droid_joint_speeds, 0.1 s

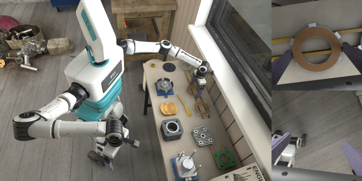R joints -15 128 26 110 -53 83 -148, 382 -335 305, 0 0 -100, 0 -100 0, 128. L joints 77 44 -88 43 89 -78 36, 575 464 25, 0 0 -100, 59 -80 0, 128. Torso joints 389. Base. Camera 593 -576 1188, -29 55 -79, 88 47 1

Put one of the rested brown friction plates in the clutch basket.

[0.00, 0.00, 0.00, 0.00, 0.00, 0.00, 0.00, 0.00, 0.00, 0.00, 0.01, -0.02, 0.00, 0.00, -0.02, 0.15, 0.000, 0.000, 0.000, 0.00]
